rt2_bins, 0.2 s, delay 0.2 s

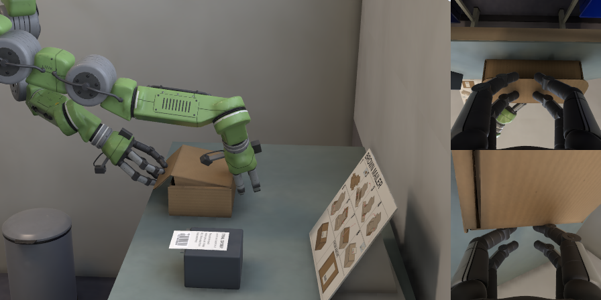R 688 -37 845, 13 53 -84, -30 83 48, 25, tips 19 -22 147, 18 20 146, -18 22 146, -18 -22 147. L 464 -18 851, 83 2 -56, -2 100 1, 24, tips 19 21 146, 18 -19 146, -18 -19 146, -18 20 146. Base. Camera 775 -1610 1519, -8 93 -35, 100 9 0

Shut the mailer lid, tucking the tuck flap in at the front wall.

0 128 128 128 128 128 128 188 128 128 128 128 129 128 128 128 128 128 128 128 133 129 139 129 127 127 217 128 129 128 128 125 129 128 125 128 128 132 129 128 128 128
